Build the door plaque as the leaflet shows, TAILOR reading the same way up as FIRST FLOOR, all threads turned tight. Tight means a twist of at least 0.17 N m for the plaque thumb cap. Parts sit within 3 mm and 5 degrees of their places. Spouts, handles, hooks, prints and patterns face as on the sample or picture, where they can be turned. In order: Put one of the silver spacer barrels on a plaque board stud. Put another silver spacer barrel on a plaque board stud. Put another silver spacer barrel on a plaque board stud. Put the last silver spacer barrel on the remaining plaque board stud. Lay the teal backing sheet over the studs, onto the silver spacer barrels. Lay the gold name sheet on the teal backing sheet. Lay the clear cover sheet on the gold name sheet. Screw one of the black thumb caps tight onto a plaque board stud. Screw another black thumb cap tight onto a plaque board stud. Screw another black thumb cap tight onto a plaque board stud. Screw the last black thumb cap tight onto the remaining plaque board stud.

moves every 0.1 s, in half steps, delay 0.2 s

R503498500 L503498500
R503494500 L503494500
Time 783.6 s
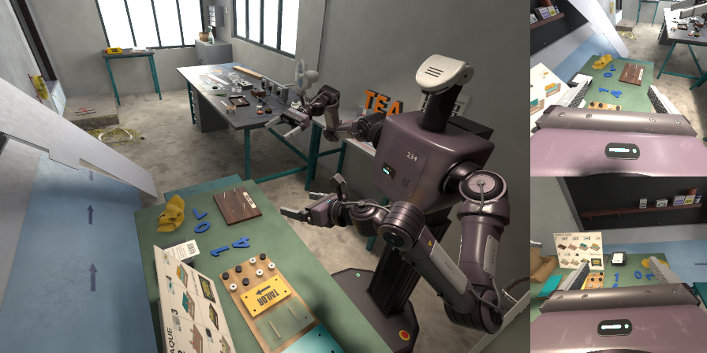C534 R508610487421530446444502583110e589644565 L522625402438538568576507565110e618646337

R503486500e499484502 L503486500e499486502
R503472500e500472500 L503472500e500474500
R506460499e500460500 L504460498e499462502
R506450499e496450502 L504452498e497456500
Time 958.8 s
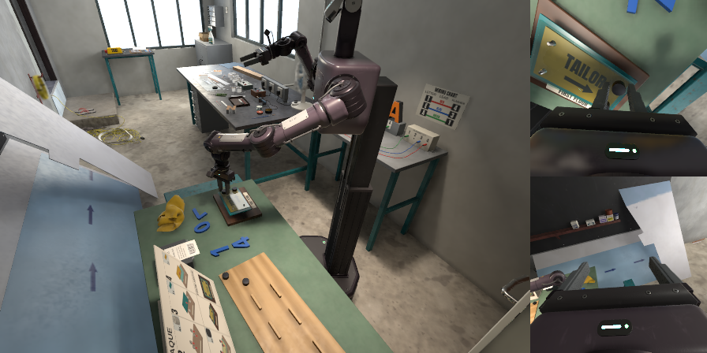C534 R472572604407530480479502598110e576606646 L452704515500600500408500539033e503610467

L503498497500392500500
L503498497500392500500
L503498500500392500500
L503498500500392500500
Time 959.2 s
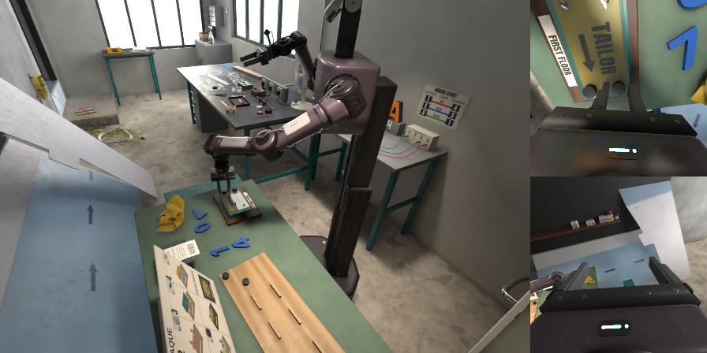C534 R472572604407530480479502598110e576606646 L452704515500600500409500459033e505614467

L503498497500392500500
L503498497500392500500
L503498497499392502500
L503498500499392502500
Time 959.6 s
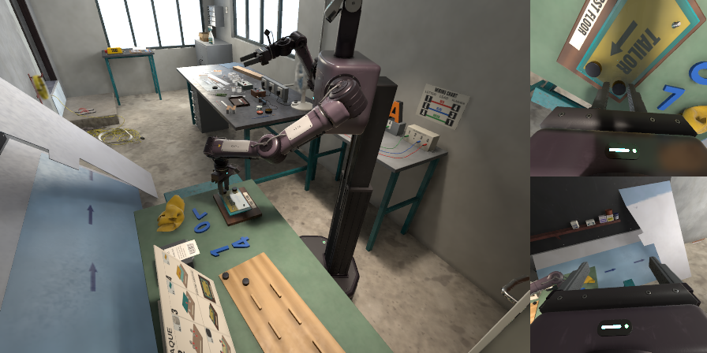C534 R472572604407530480479502598110e576606646 L452704515501600500468500405033e508619468

L503498500502392501500e512514507
L503498497502392501500
L501498496500400500500
L503498497500438500500
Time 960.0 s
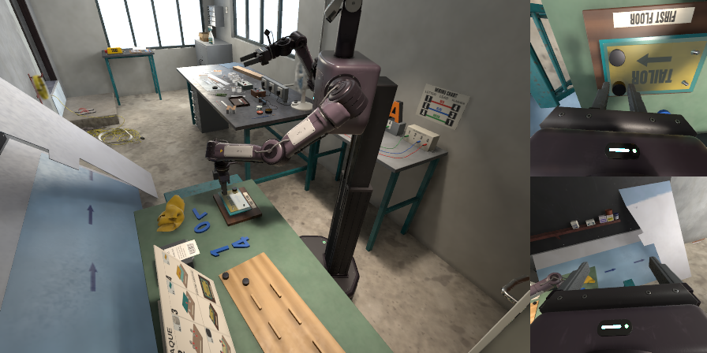C534 R472572604407530480479502598110e576606646 L452703515500600500548500412033e512623469

L503498500
L503498500
L503498500500500500481
hold
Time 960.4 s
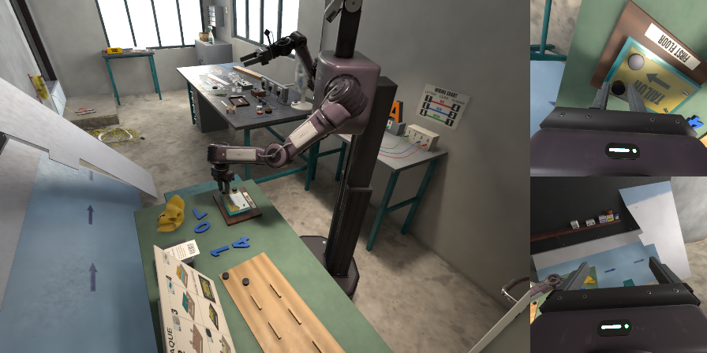C534 R472572604407530480479502598110e576606646 L452703515500600500577500436033e514624470

hold
hold
hold
hold
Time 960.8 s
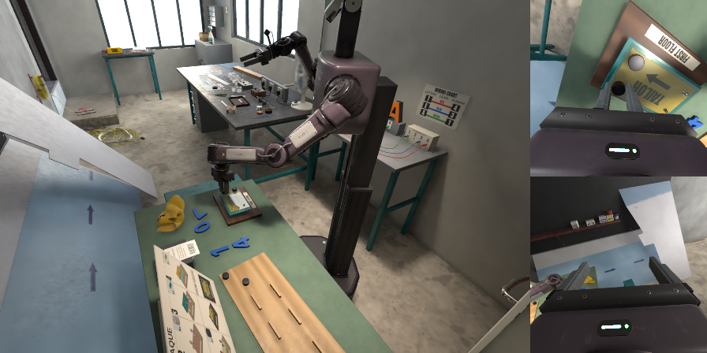C534 R472572604407530480479502598110e576606646 L452703515500600500577499436024e514624470

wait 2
L501498498502546501500
L503498497502592501500
L501498498500608500500
L501498498500610500500
L501498498500610500500
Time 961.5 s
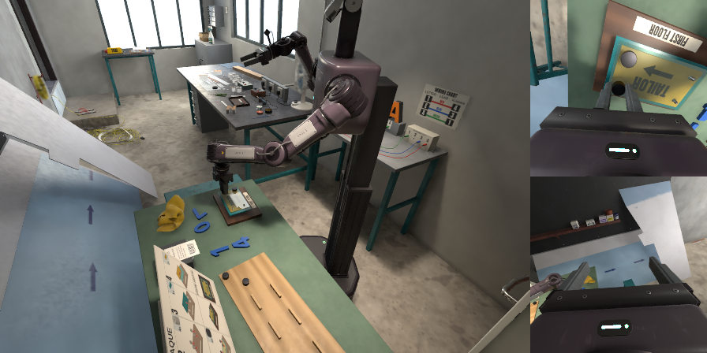C534 R472572604407530480479502598110e576606646 L452703515500600500542500409024e511621469

L501498498500608500500
L501498498500608500500
L501498498500610500500
L501498498500610500500
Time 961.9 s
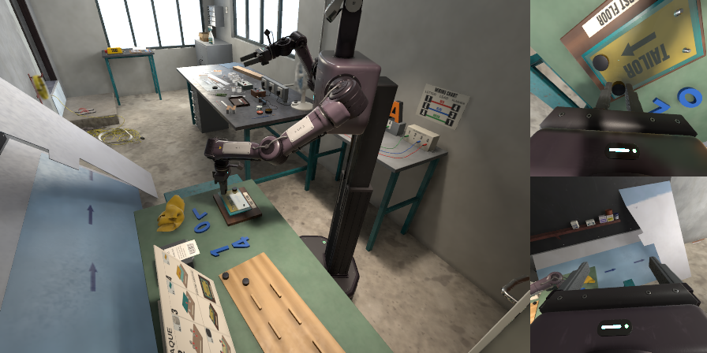C534 R472572604407530480479502598110e576606646 L452704515500600500462500408024e507617467

L501498498502608501500
L503500500502608501500
L503500500500610500500
L503500500500610500500
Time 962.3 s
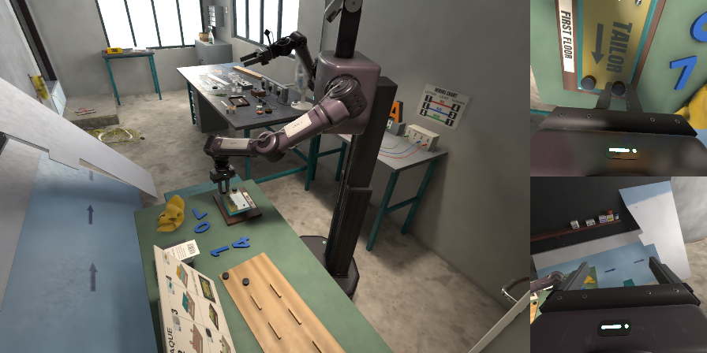C534 R472572604407530480479502598110e576606646 L452704515500600500406500466024e505613466

L503500500500610500500
L503500500500608500500e485474509
L503500500500608500500
L503500500500610500500
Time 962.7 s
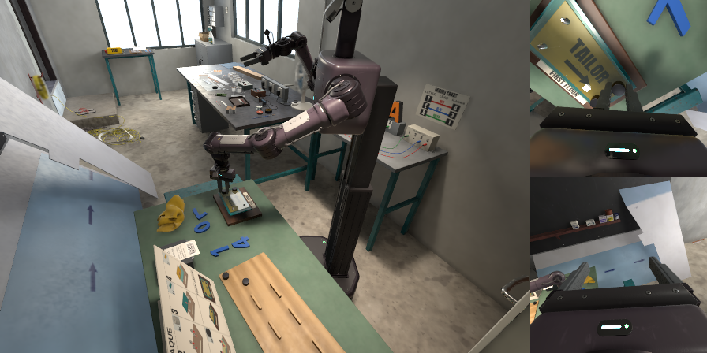C534 R472572604407530480479502598110e576606646 L452704515500600500411500546024e502608467

L503500500500610500500
L503500500500608500500
L504500498500608500500
L504500498500610500500
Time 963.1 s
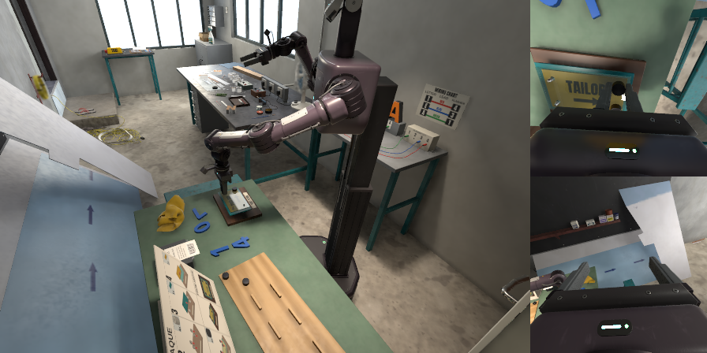C534 R472572604407530480479502598110e576606646 L452704515500600500474500597024e499604467

L504500498500610500500
L504500498500610500500
L504500498500610500500
L504500498500608500500
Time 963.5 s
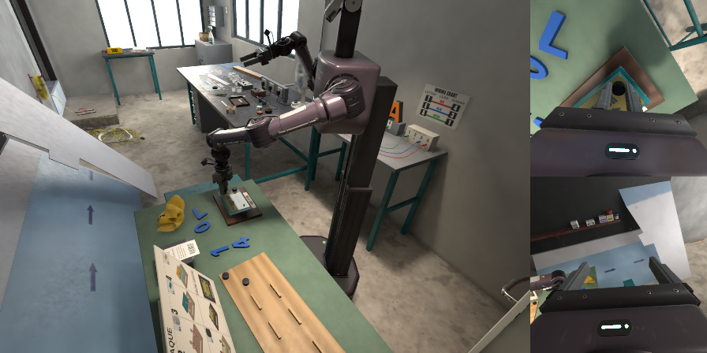C534 R472572604407530480479502598110e576606646 L452704515500600500554500584024e497599468

L504500498500608500500
L504500498500608500500
L504500498500602500510
L503500497500564500509
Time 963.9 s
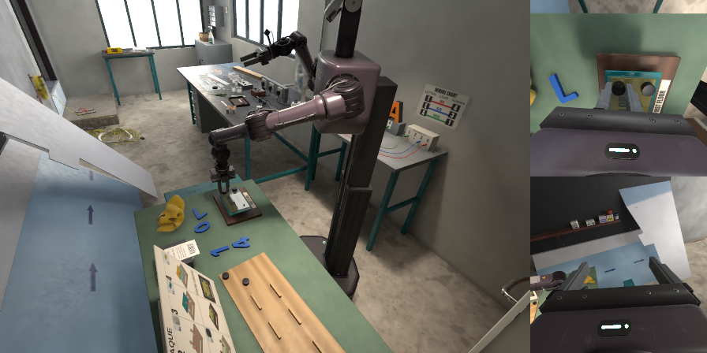C534 R472572604407530480479502598110e576606646 L452704515500600500598500517024e495593470

hold
L503498497500502500500
hold
hold
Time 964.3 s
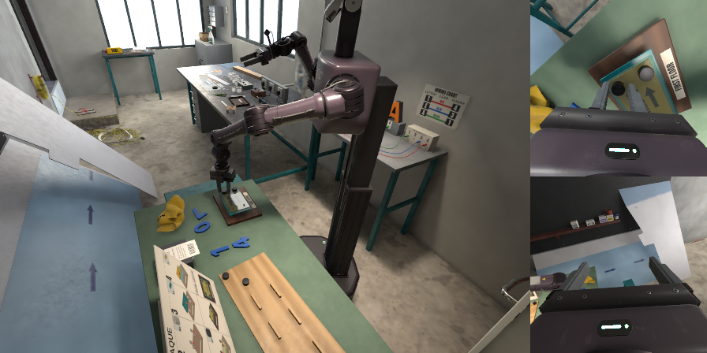C534 R472572604407530480479502598110e576606646 L452704515500600500598500479033e495592471

L501498498500492500500
L501498498500454500500
L503498500500414500500
L503500497499396502500
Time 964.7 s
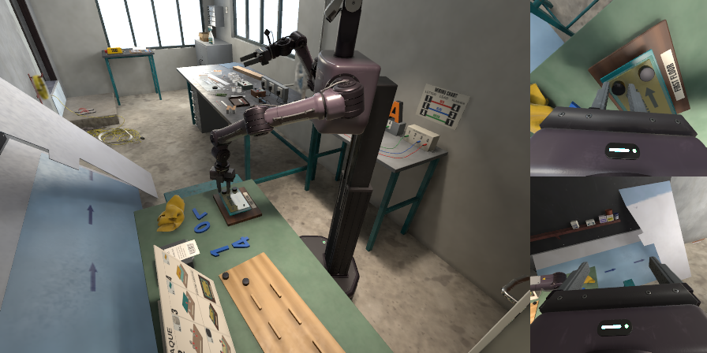C534 R472572604407530480479502598110e576606646 L452704515500600500600500493033e495593470

L503500497499392502500
L503498497500392500500
L503498497500392500500
L503498497500392500500
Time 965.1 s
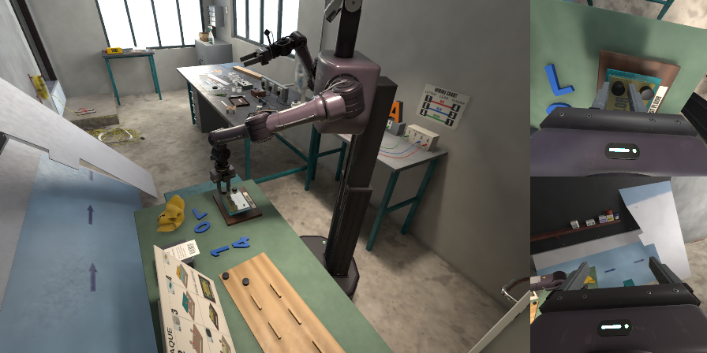C534 R472572604407530480479502598110e576606646 L452704515500600500574500567033e497598469

L503498497500392500500
L501498498500392500500
L504500498499392502500
L504498498499392502500
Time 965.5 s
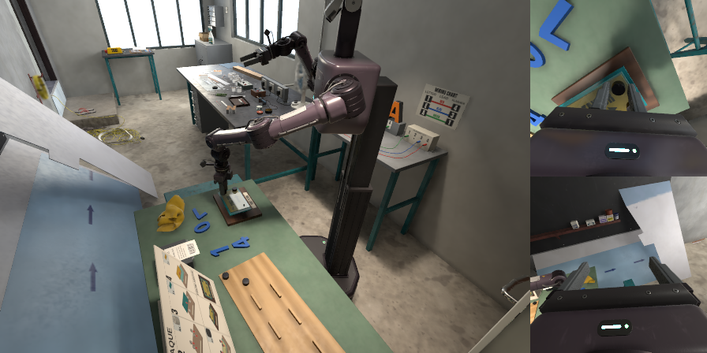C534 R472572604407530480479502598110e576606646 L452704515501600500501500600033e499603468

L504498498502392501500
L501498498502392501500
L501498498500392500500
L503498500500392500500
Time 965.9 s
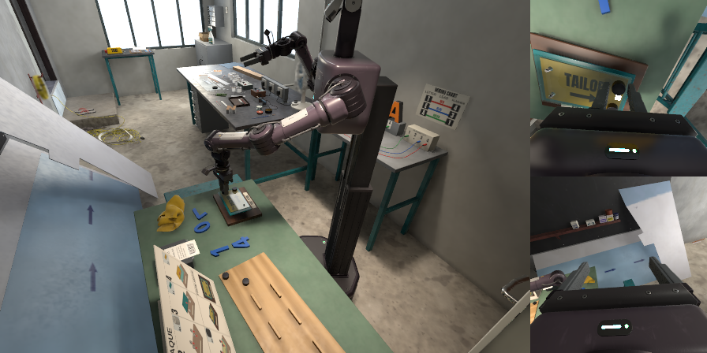C534 R472572604407530480479502598110e576606646 L452704515500600500427500569033e501608466

L504500498500392500500
L503498497500392500500
L503498497500392500500
L503500500500392500500
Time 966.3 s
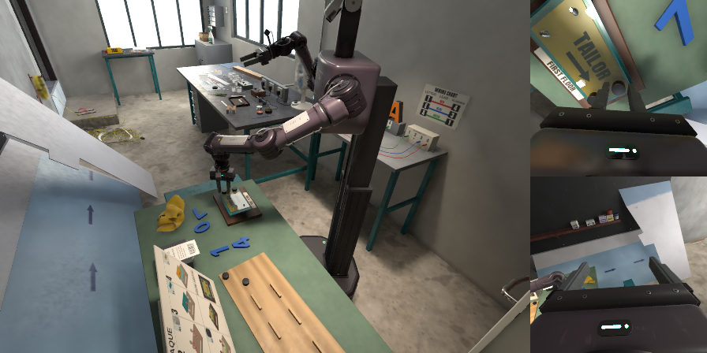C534 R472572604407530480479502598110e576606646 L452704515500600500400500493033e504612467

L503498500500394500500
L504498498500392500500
L503498497500392500500
L503498497500392500500e508512506
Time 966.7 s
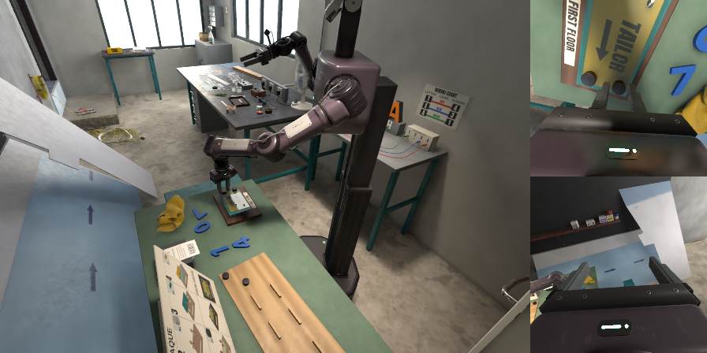C534 R472572604407530480479502598110e576606646 L452704515500600500437500423033e507616467

L503498497500392500500
L501498498499392502500
L503498500499392502500
L503498500502392501500
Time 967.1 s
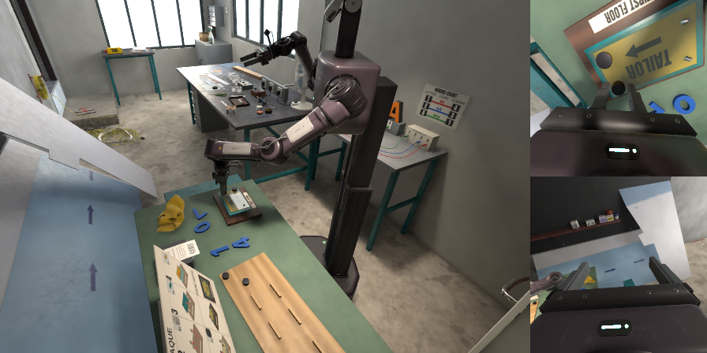C534 R472572604407530480479502598110e576606646 L452704515500600500514499401033e510620468

L503500497502400501500
L503500497500438500500
hold
L501498498500498500500
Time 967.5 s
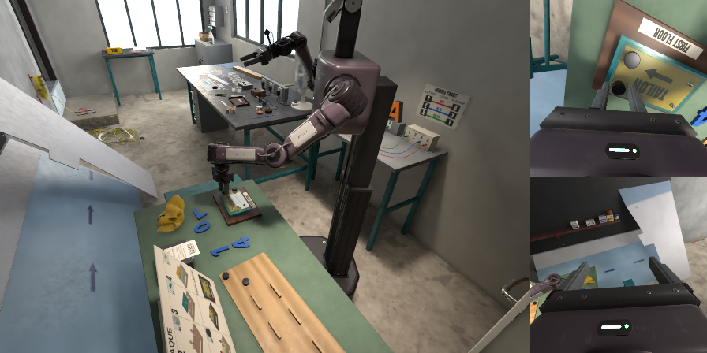C534 R472572604407530480479502598110e576606646 L452704515500600500573500431033e514624470

L503498497500500500467
hold
hold
hold
hold
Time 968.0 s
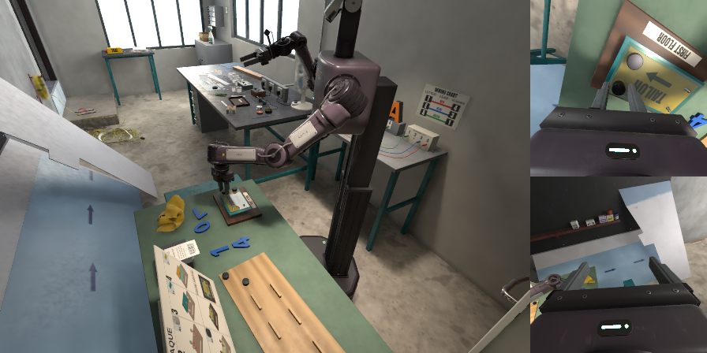C534 R472572604407530480479502598110e576606646 L452704515500600500574499432033e514624470

hold
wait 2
L503500500500546500500
L503500500500592500500
L503500500500608500500
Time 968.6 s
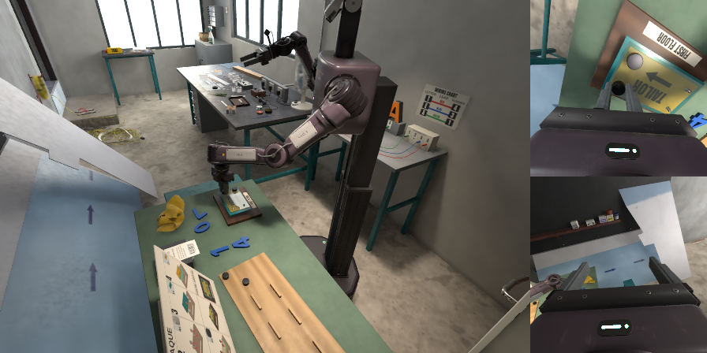C534 R472572604407530480479502598110e576606646 L452704515500600500571500429024e513624469

L503502500500608500500
L503502500500608500500
L503504500500608500500e479472501
L503504500500608500500
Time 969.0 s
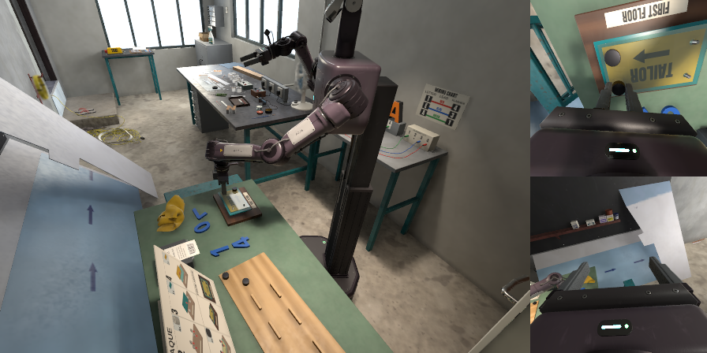C534 R472572604407530480479502598110e576606646 L452704515500600500497500400024e509619468

L503504500500608500500
L503506500500610500500
L503506500501610498500
L503504500500608500500
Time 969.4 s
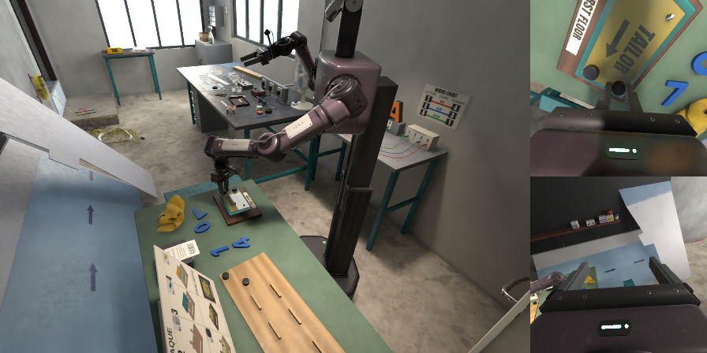C534 R472572604407530480479502598110e576606646 L452704515500600500425500434024e505614467

L503504500500608500500
L503504500500608500500
L504504501500608500500
L504504501500608500500
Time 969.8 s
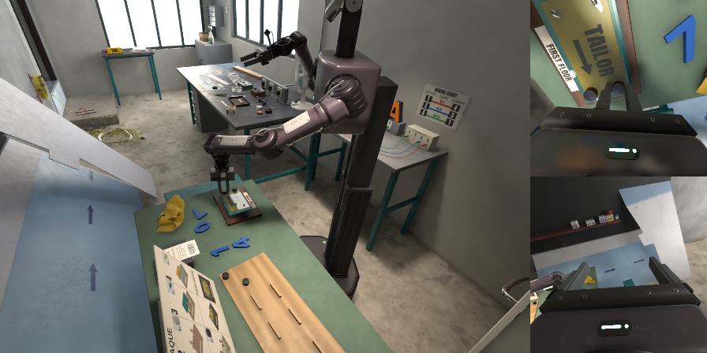C534 R472572604407530480479502598110e576606646 L452704515500600500401500510024e503610467

L504504501500610500500
L504504501501610498500
L504504501501608498500
L504504501500608500500
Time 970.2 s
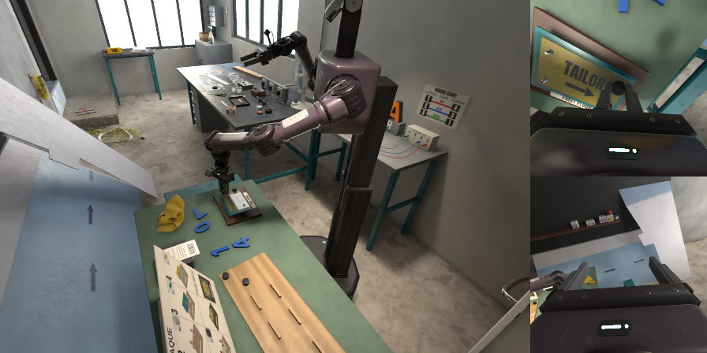C534 R472572604407530480479502598110e576606646 L452704515500600500440500580024e500606467

L503504500500610500500
L503504500500610500500
L503502500502604501500
L503502500502566501500
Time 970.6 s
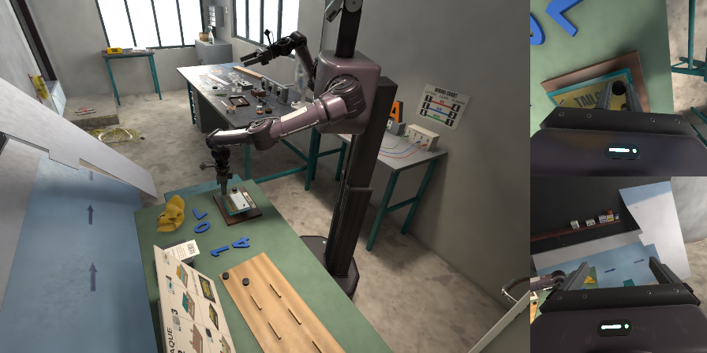C534 R472572604407530480479502598110e576606646 L452704515500600499517501599025e498602468

L503500500500524500500
hold
hold
hold
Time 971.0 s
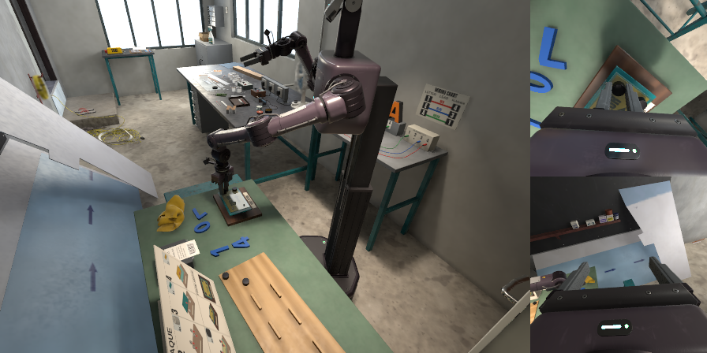C534 R472572604407530480479502598110e576606646 L452704515500600500553500585024e498600469

L503496500500502500513
L503494500
hold
L503492500
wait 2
